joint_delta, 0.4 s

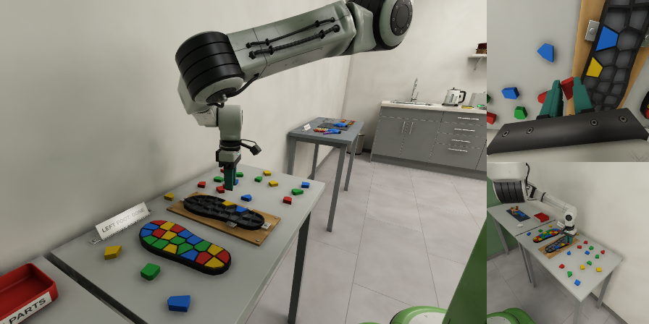R joints -51 76 118 109 -66 -69 -75, 677 -36 71, 0 0 -100, -16 99 0, 22. Torso joints 530. Base. Camera 361 640 414, 35 -88 -33, -92 -38 3

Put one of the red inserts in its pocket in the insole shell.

R476542514346398576945479 B500500500
